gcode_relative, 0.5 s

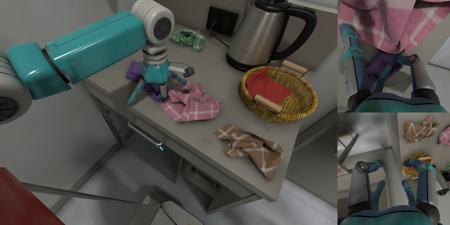R 359 -199 334, 33 8 -94, 82 48 33, 59, tips 0 -36 123, 37 0 123, 0 36 123, -37 0 123. L 410 241 143, 1 0 -100, -53 -85 0, 11, tips 0 12 122, 92 0 112, 0 -12 120, -92 0 112. Base. Head 31 54. Camera 138 38 514, 50 30 -81, 52 -85 0

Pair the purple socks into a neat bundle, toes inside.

T1 G91 G1 X0.0 Y0.0 Z0.0 A0.0 B0.0 C0.0 S59.2
T2 G91 G1 X0.3 Y-0.1 Z0.2 A0.0 B0.0 C0.0 S0.0
T2 M100 (thumb) 0.0 -13.1 -5.7
T2 M100 (middle) 0.0 4.4 -2.4
